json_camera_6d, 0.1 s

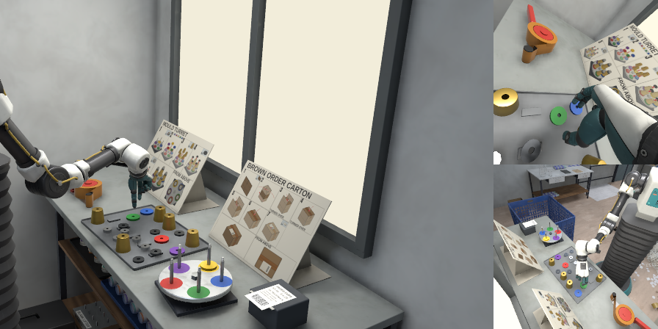R -402 129 1905, -7 95 31, -7 -31 95, 58, tips 15 10 124, 24 84 126, 6 83 125, -10 40 66, -21 39 60. Base. Camera 827, 7 -95 -31
{"arm": {"position": [-0.402, 0.129, 1.905], "rotation": [-0.995, -0.043, -0.090, -0.072, -0.313, 0.947], "gripper": 0.058, "thumb": [0.015, 0.010, 0.124], "index": [0.024, 0.084, 0.126], "middle": [0.006, 0.083, 0.125], "ring": [-0.010, 0.040, 0.066], "little": [-0.021, 0.039, 0.060]}, "base": [0.000, 0.000, 0.000]}

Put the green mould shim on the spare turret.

{"arm": {"position": [-0.415, 0.150, 1.924], "rotation": [-0.984, -0.011, -0.177, -0.165, -0.316, 0.934], "gripper": 0.059, "thumb": [0.015, 0.010, 0.124], "index": [0.024, 0.084, 0.126], "middle": [0.006, 0.083, 0.125], "ring": [-0.010, 0.040, 0.066], "little": [-0.021, 0.039, 0.060]}, "base": [0.000, 0.000, 0.000]}
